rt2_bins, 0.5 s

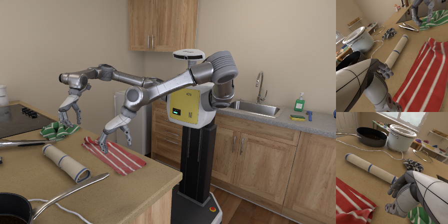R 675 -313 1032, -17 21 -96, 99 0 -17, 24, tips 15 30 134, 25 70 136, 7 71 136, -11 71 131. L 675 33 1021, -17 1 -99, -81 57 14, 80, tips 11 -3 134, 25 -99 135, 7 -99 135, -12 -100 132. Base. Camera 1162 657 1400, -77 -58 -28, -61 79 4

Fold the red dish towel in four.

0 128 128 128 128 128 128 195 128 128 128 128 128 128 128 128 128 128 128 128 114 101 125 125 116 70 56 128 128 128 128 128 128 128 128 128 128 128 128 128 128 128
